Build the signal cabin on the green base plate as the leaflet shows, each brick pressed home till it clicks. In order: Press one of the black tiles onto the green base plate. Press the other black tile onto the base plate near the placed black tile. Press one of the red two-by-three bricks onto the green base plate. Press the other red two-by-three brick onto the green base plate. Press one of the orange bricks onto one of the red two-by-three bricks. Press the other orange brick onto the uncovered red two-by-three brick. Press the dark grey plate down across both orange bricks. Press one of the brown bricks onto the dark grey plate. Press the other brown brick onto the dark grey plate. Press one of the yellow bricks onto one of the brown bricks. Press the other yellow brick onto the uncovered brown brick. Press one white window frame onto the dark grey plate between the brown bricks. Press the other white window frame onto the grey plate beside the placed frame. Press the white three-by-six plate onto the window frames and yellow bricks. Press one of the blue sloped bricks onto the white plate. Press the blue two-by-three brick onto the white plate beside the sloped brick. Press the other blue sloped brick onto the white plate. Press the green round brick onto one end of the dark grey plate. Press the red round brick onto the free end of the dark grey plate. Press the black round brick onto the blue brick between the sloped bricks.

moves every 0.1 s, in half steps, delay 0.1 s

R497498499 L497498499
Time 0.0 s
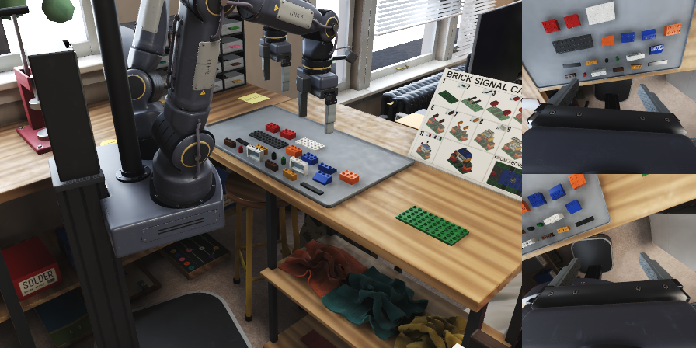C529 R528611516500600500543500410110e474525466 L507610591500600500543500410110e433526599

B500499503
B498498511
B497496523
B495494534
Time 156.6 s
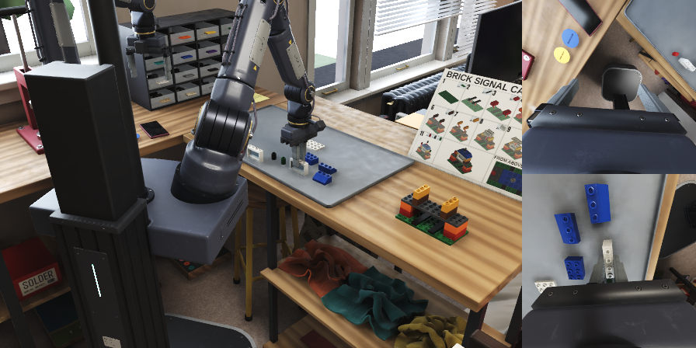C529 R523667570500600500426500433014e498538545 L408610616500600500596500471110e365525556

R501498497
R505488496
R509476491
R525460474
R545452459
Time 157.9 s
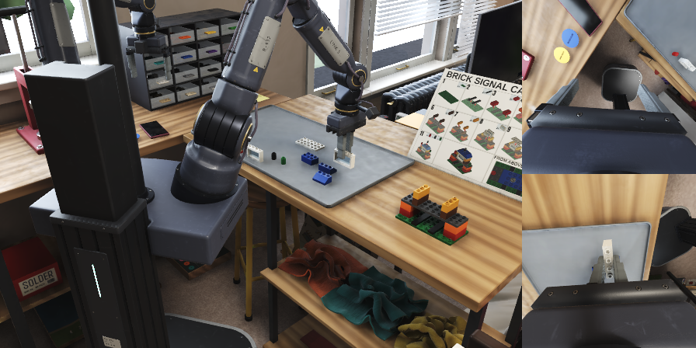C529 R555647543500600500424500435014e507530521 L409610616500600500596500471110e365525556

R581476428
R583476427500504500500
R583478427
R584482426
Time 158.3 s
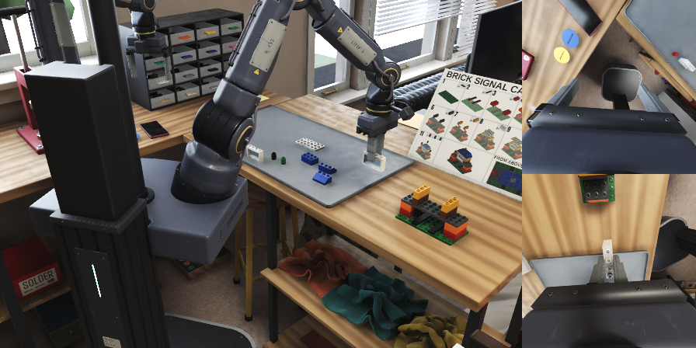C529 R574642526499600500423500436014e515533517 L409610616500600500596500471110e365525556

R581486428499502498500
R582488425
R582492425
R579498429500502500500
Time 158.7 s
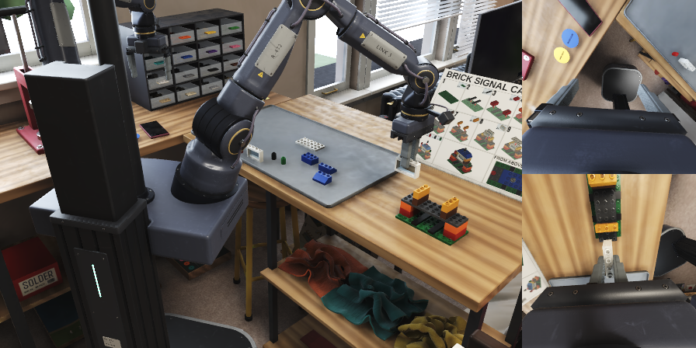C529 R592640511500600500422500437014e525540516 L409610616500600500596500471110e365525556

R572508437
R556518451
R534520468
R515518484
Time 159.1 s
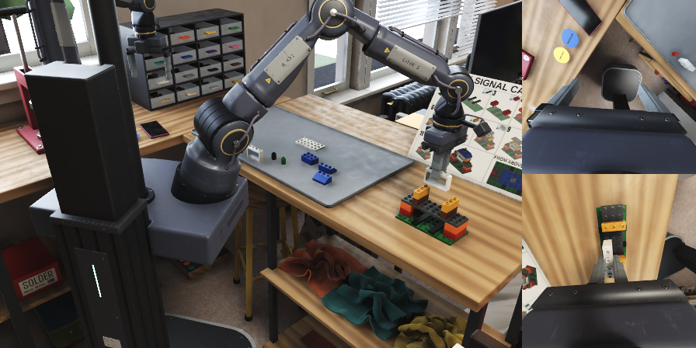C529 R604643500499600500422499438014e534548515 L409610616500600500596500471110e365525556

R504510494
hold
hold
R497498499
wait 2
R496498500
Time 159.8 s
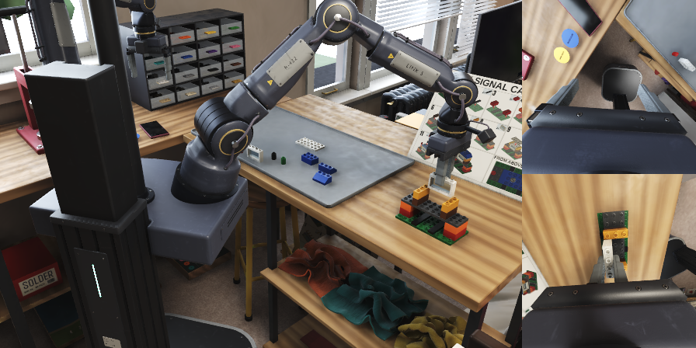C529 R605645499500600500422500438014e537550514 L409610616500600500596500471110e365525556

R496496500
hold
hold
hold
hold
R497498499
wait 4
R499500498501500497500
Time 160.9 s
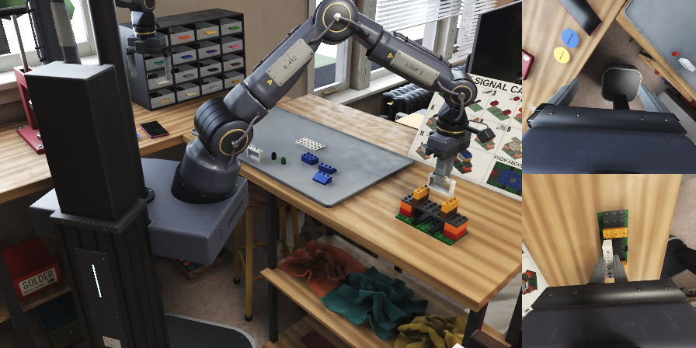C529 R605645499500600500422500438014e536550515 L409610616500600500596500471110e365525556

R499502498
R497504499
R497508499
R497512499
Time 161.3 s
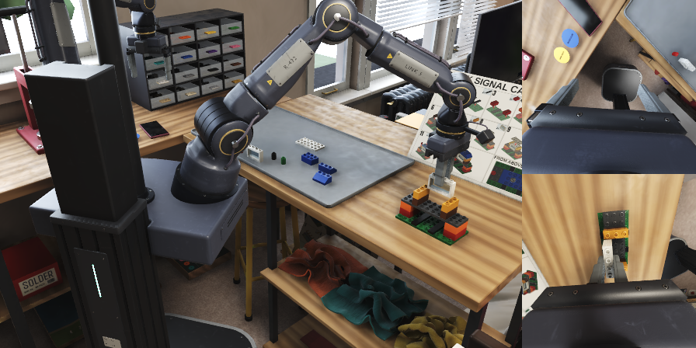C529 R605646499501600500422501438014e537550515 L409610616500600500596500471110e365525556

R497510499
hold
hold
hold
R499508498
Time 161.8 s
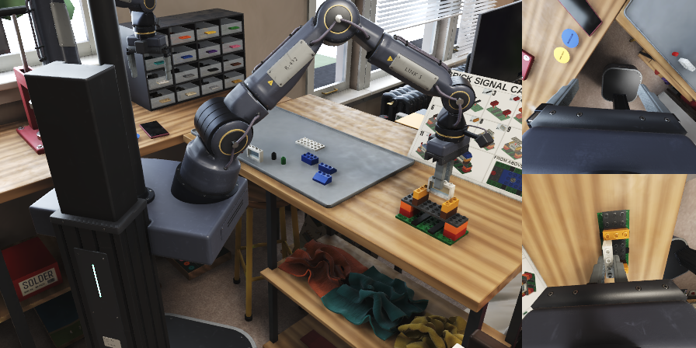C529 R605647499501600500422501438014e537551515 L409610616500600500596500471110e365525556

R499520498
R497526499
R497522499
R497514499
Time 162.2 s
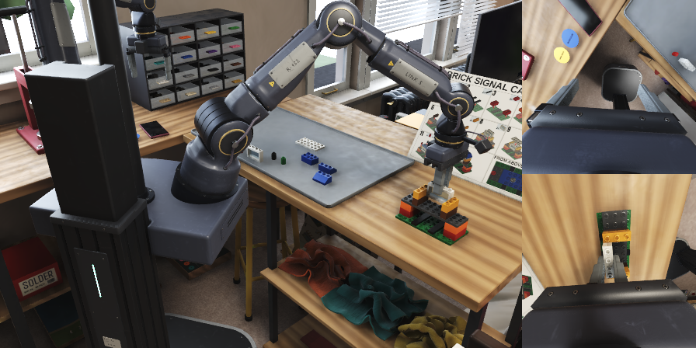C529 R605652499501600500422501438014e538553515 L409610616500600500596500471110e365525556

R497508499
R497504499
R499504498
hold
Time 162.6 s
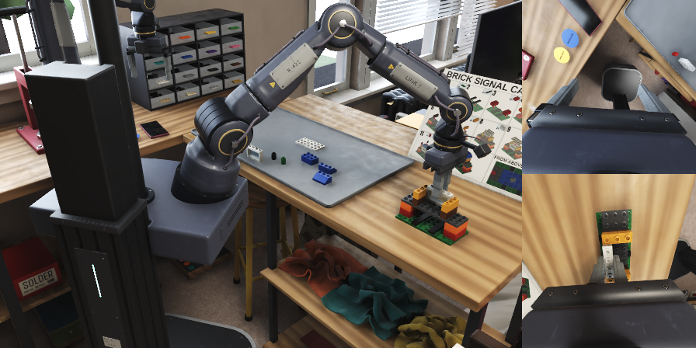C529 R605654499501600500422501438014e539554515 L409610616500600500596500471110e365525556

R499502498
R497500499
R497502499
R497510499
R497518499
R497526499
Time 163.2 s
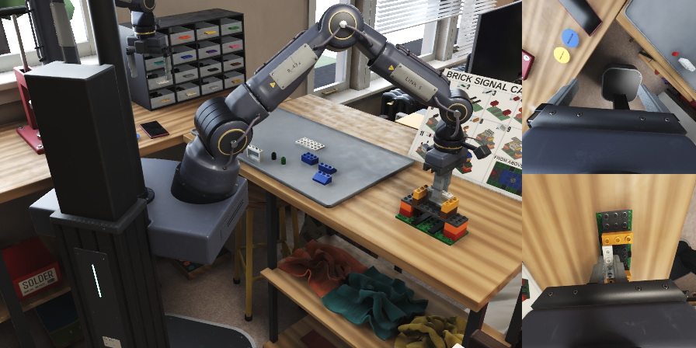C529 R605654499501600500422501438014e540554515 L409610616500600500596500471110e365525556

R497532499
hold
hold
R496520497
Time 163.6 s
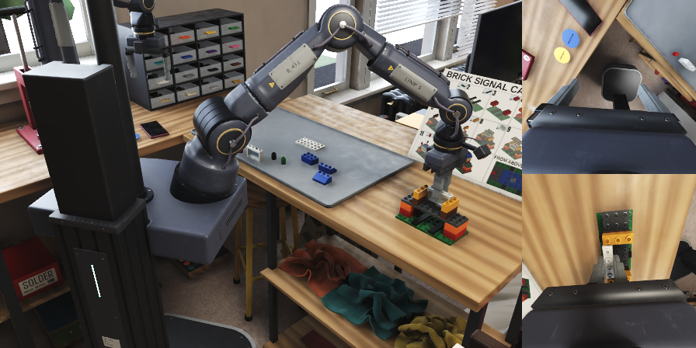C529 R605654499501600500422501438014e540555515 L408610616500600500596500471110e365525556

R496510497
R496506497
hold
hold
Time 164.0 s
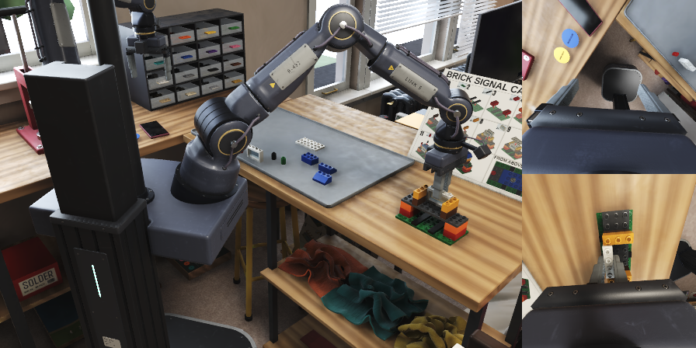C529 R605654499501600500422501438014e540554515 L409610616500600500596500471110e365526556

hold
R496502497
R496496497
R496492497
R497486499
hold
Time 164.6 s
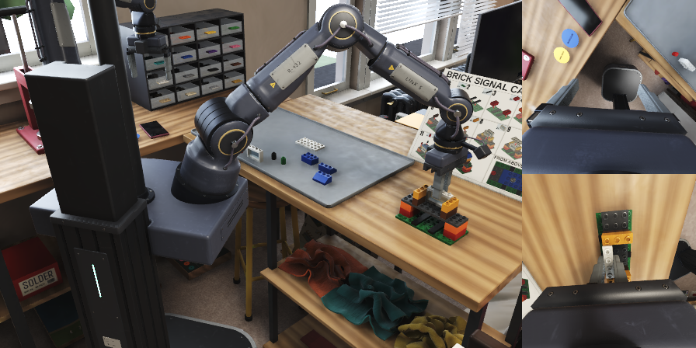C529 R605654499501600500422501438014e539554515 L409610616500600500596500471110e365525556

hold
hold
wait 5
R497500499
R497504499501500497500
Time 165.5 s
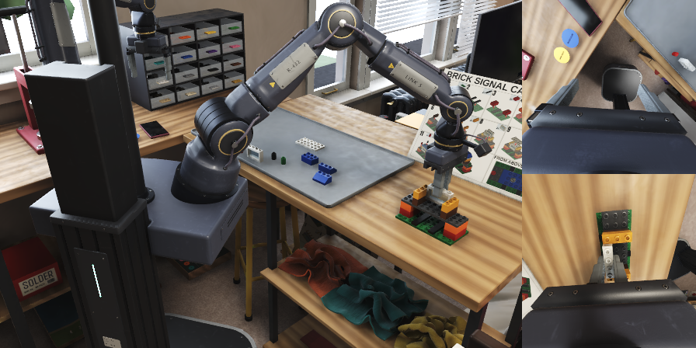C529 R605653499501600500422501438014e539553515 L409610616500600500596500471110e365525556

R497504499
R499502498
R497502499
R497502499
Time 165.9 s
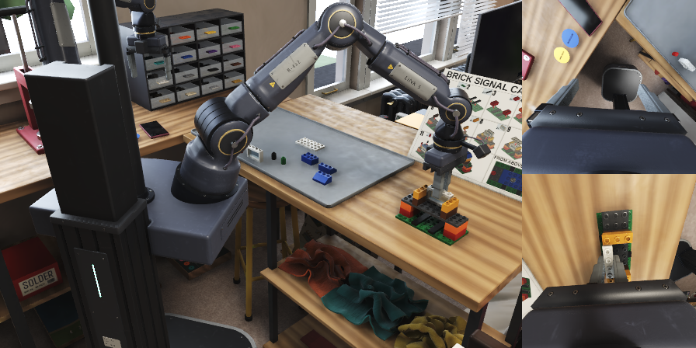C529 R605654499502600500422502438014e539553515 L409610616500600500596500471110e365525556

R497502499
R497504499
R497510499
R497518499
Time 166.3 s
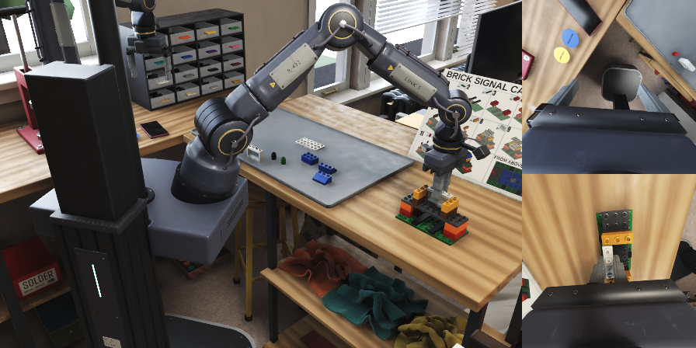C529 R605655499502600500422502438014e540554515 L409610616500600500596500471110e365525556

R497522499
R497526499
hold
R497522499
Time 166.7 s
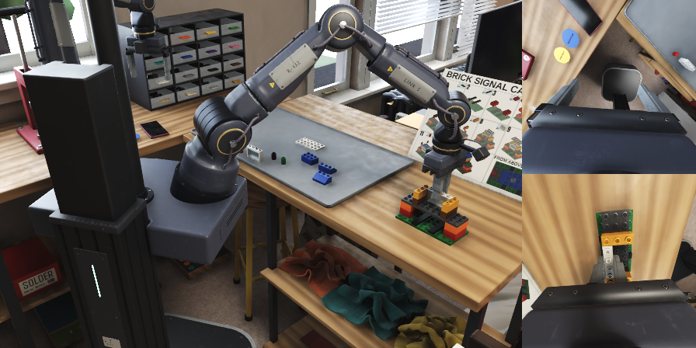C529 R605656499502600500422502438014e540554515 L408610616500600500596500471110e365525556

R497512499
R497502499
R497498499
hold
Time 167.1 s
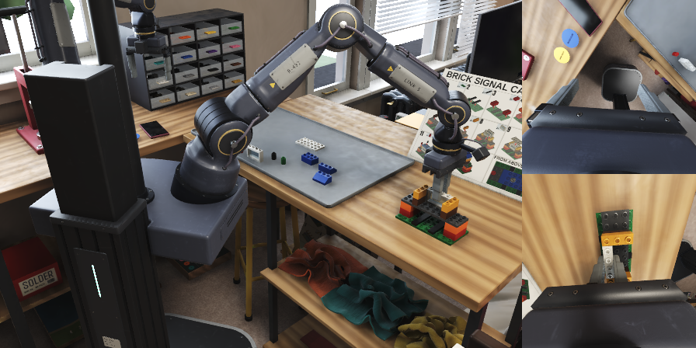C529 R605656499502600500422502438014e540554515 L409610616500600500596500471110e365526556

hold
hold
R497498499500500500514
hold
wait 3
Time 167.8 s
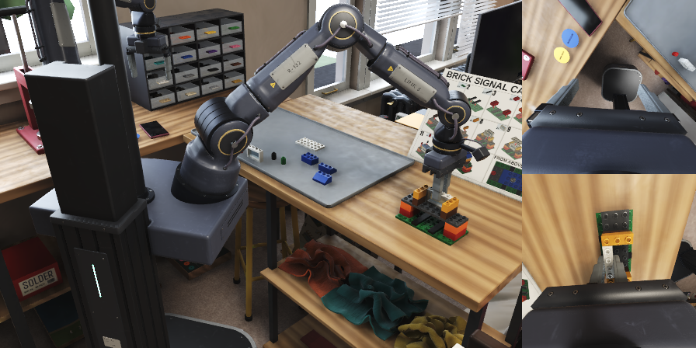C529 R605656499502600500422502438026e540554515 L409610616500600500596500471110e365525556

hold
R497496499
R496486500
R489474505
R470460521
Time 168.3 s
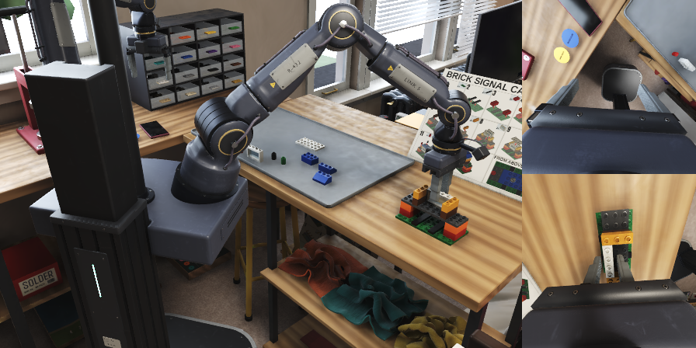C529 R604654500502600500422502438028e538552515 L409610616500600500596500471110e365525556

R448454540
R427460555
R416470565
R411482569501498502500
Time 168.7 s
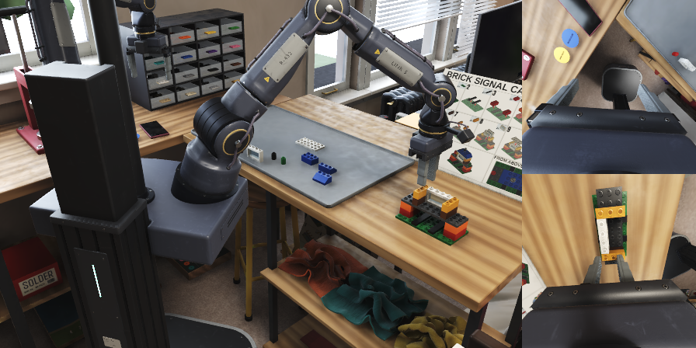C529 R595647507502600500422502438028e530543516 L409610616500600500596500471110e365525556

R409490570
R408494571
R409496570
R409500570498498501500
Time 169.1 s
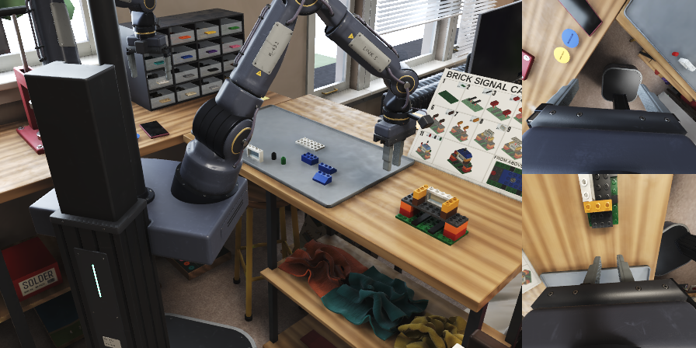C529 R575644524502600501422502437028e514532516 L409610616500600500596500471110e365525556

R408502571
R408504573501498502500
R411506569501498502500
R411508569
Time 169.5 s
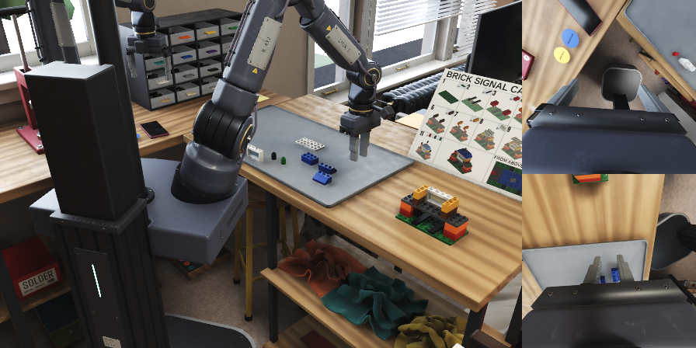C529 R558645537501600500423501436028e508529516 L409610616500600500596500471110e365525556

R411508569
R410510572501498502500
R412510571
R408512571
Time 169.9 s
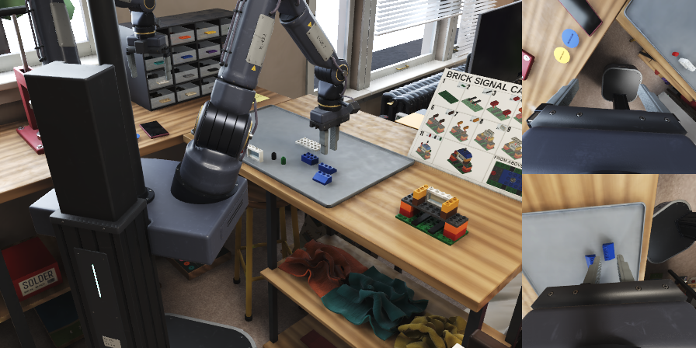C529 R538647554501600500424500435028e499527523 L409610616500600500596500471110e365525556

R409514570500498500500
R411516569
R412516571
R411516569503498501500
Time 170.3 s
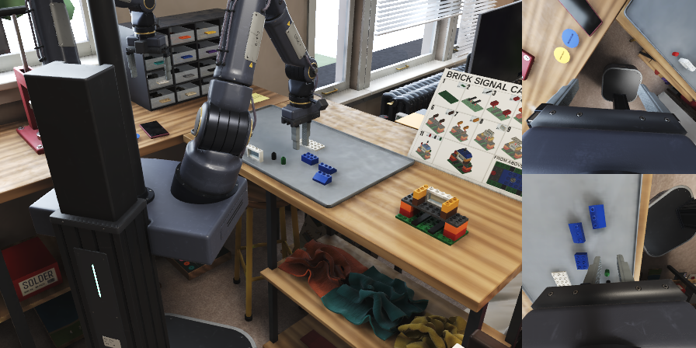C529 R519650569501600499425500434028e490529534 L408610616500600500596500471110e365525556

R413518568
R409522570501498502500
R415524567
R424524559
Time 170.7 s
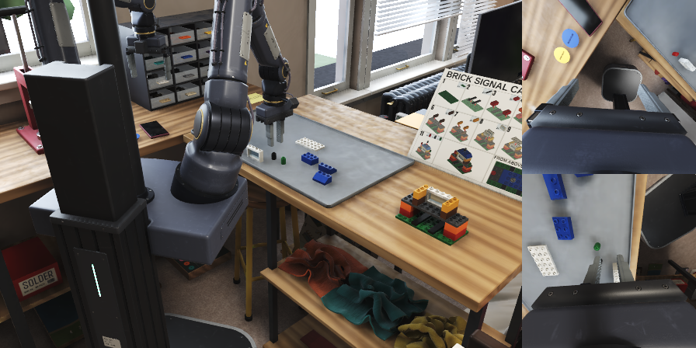C529 R501655584500600500425500433028e479533544 L408610616500600500596500471110e365525556

R437524548
R458520533
R476516518
R492508506
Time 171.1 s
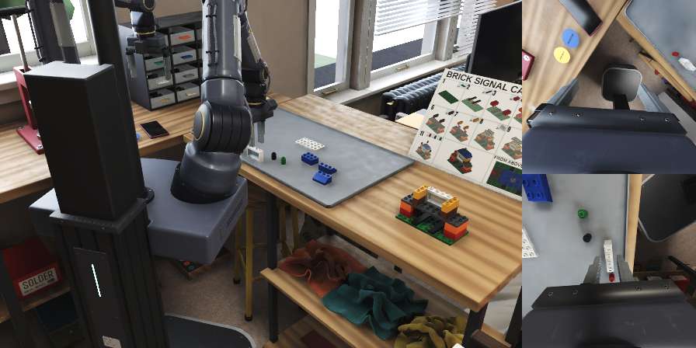C529 R489660593500600500425500434028e472538551 L408610616500600500596500471110e365525556

hold
hold
hold
R499500498
hold
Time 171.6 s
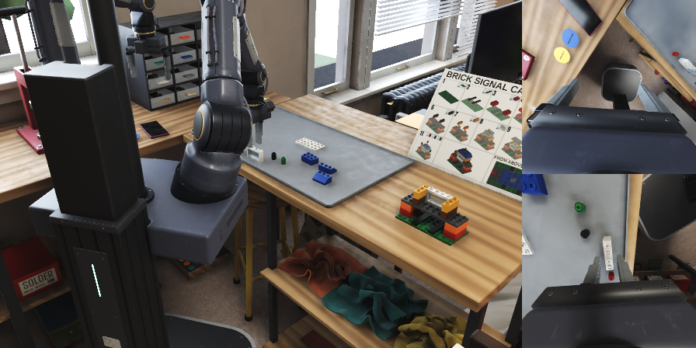C529 R489661594500600500425500433028e472538551 L408610616500600500596500471110e365525556

R499506498
R502512499
R502520499
R502524499
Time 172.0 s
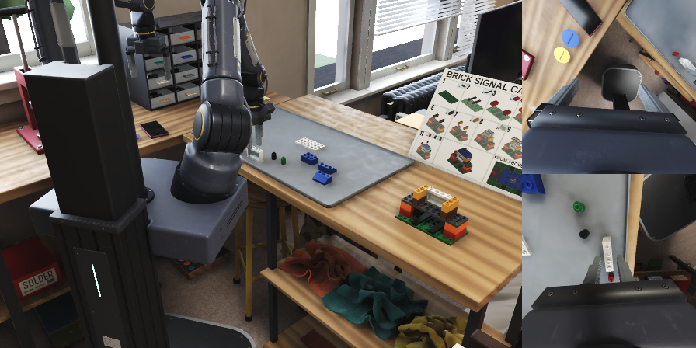C529 R489663594500600500425500433028e473539552 L408610616500600500596500471110e365525556

R501522497
R501516497
hold
R501502497
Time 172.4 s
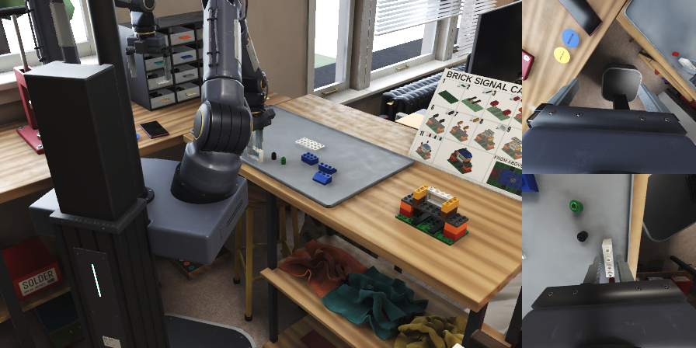C529 R489667594500600500425500433028e473542555 L408610616500600500596500471110e365525556

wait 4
R501500497
hold
hold
hold
R502498499500500500472
hold
hold
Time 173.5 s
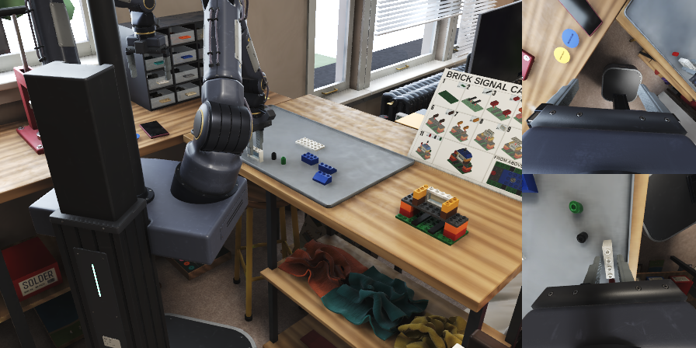C529 R489667594500600500425500433028e474542555 L408610616500600500596500471110e365525556

hold
hold
hold
R501492497
R502480495
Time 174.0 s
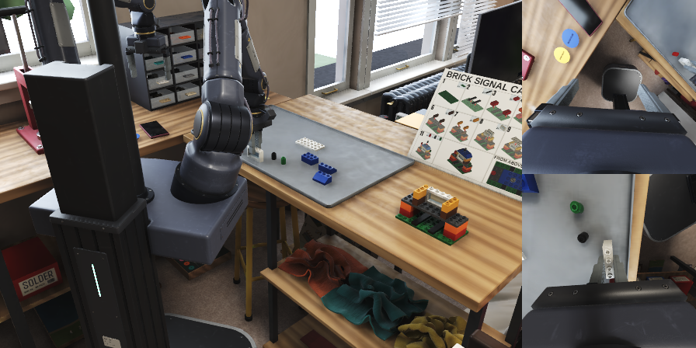C529 R490667594500600500425500433014e474542555 L408610616500600500596500471110e365525556

R515464484
R534450468
R554446450
R567450437
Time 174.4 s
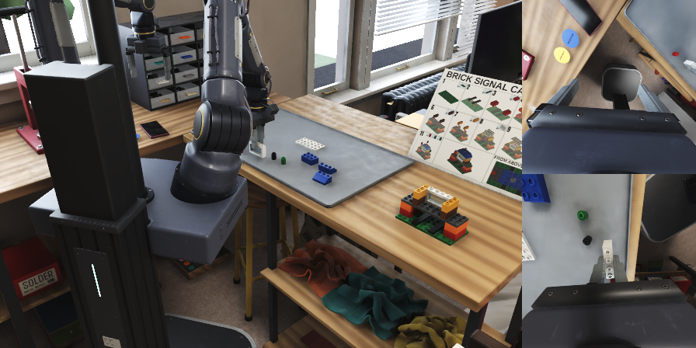C529 R494659590500600500425500433014e477535546 L408610616500600500596500471110e365525556

R576458428
R580466426500502500500
R582472425
R581474424
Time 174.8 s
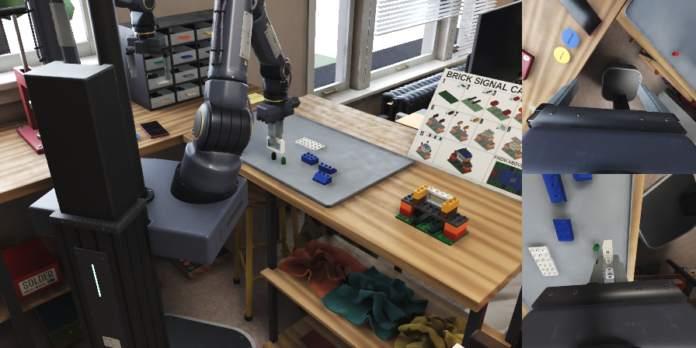C529 R510651575500600501425500434014e487528533 L408610616500600500596500471110e365525556

R583476423499502498500
R583480423
R581484424
R583484423498502501500
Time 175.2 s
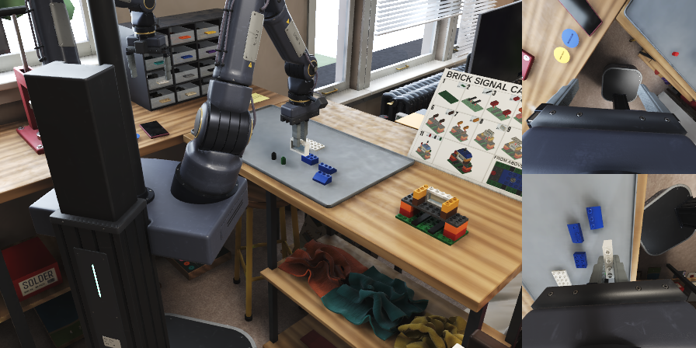C529 R527646559500600501424500435014e496526521 L408610616500600500596500471110e365525556

R584486424
R586486421499502498500
R583488423
R584488422500502500500
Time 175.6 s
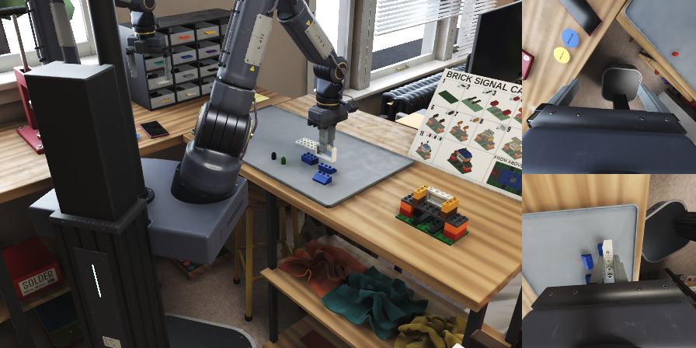C529 R542644546500600500424500435014e501526515 L409610616500600500596500471110e365525556

R583490423500502500500
R583492423
R581494424499502498500
R583496423
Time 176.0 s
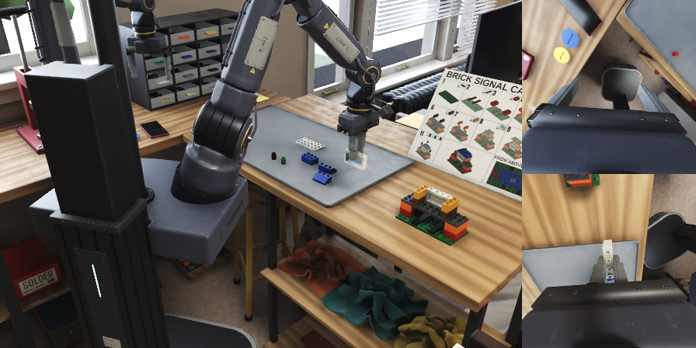C529 R560642529500600500423500436014e507528512 L409610616500600500596500471110e365525556

R584496422
R585498424500502500500
R584498422
R583502423
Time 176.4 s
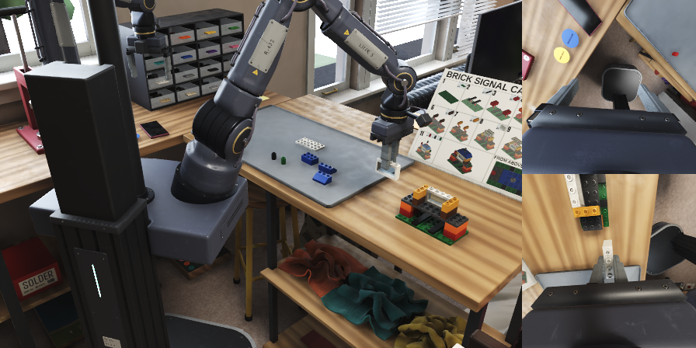C529 R578641513500600500422500437014e517533514 L409610616500600500596500471110e365525556

R576504428
R568508434
R550510452
R531510467
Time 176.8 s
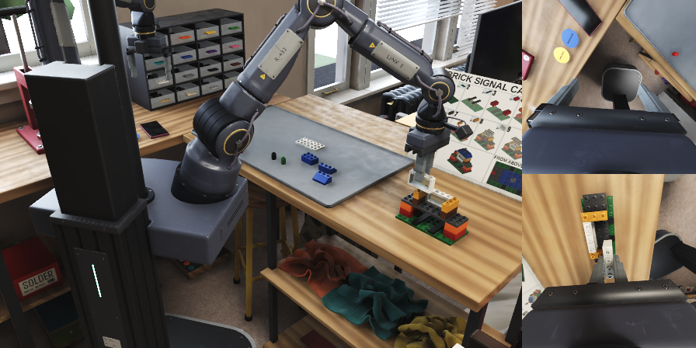C529 R595643497499600500422499438014e532545514 L409610616500600500596500471110e365525556

R516508483
hold
hold
hold
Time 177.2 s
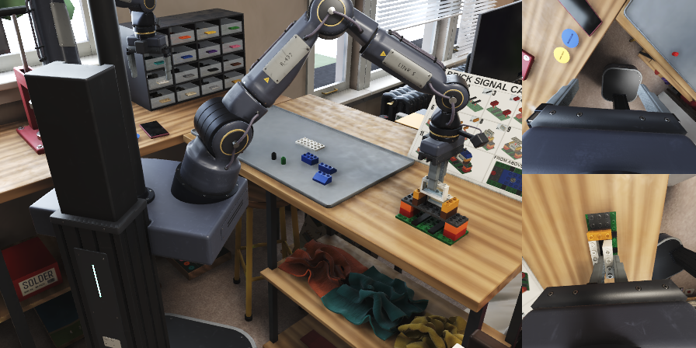C529 R599645494500600500422500438014e534547514 L409610616500600500596500471110e365525556

hold
hold
R496496500
hold
hold
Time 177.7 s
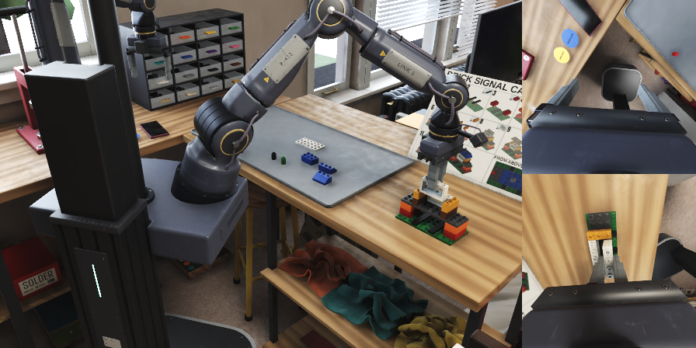C529 R598644495500600500422500438014e533546514 L409610616500600500596500471110e365525556

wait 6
R499500498501500497500
hold
R498502496
R497504499
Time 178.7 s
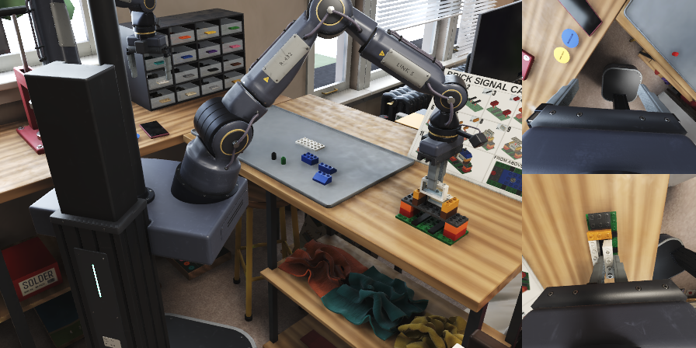C529 R599645494501600500422501438014e533546513 L409610616500600500596500471110e365525556

R497510499
R497512499
R497508499
R497502499
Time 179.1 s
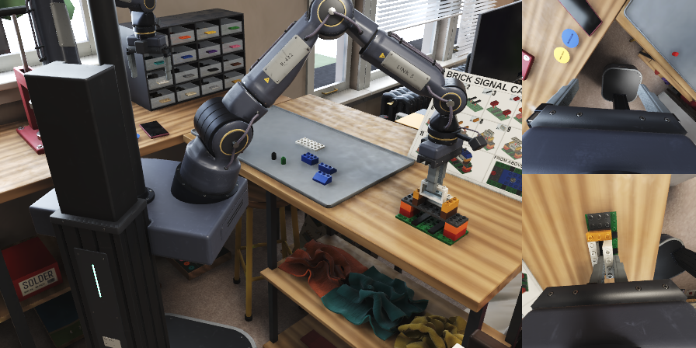C529 R599647494501600500422501438014e534547514 L409610616500600500596500471110e365525556

hold
hold
R497510499
R497520499
R497526499
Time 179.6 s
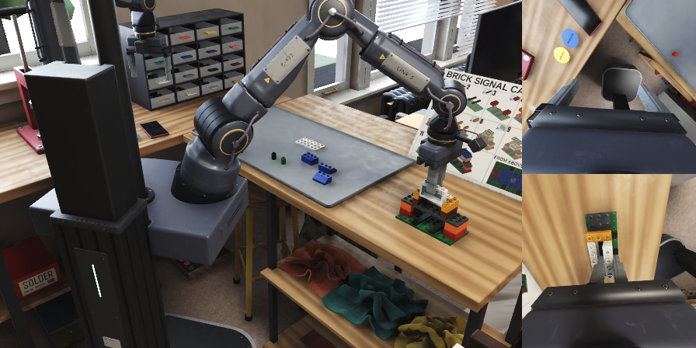C529 R598648494501600500422501438014e535548514 L409610616500600500596500471110e365525556

R499522498
R499516498
R497508499
R497504499
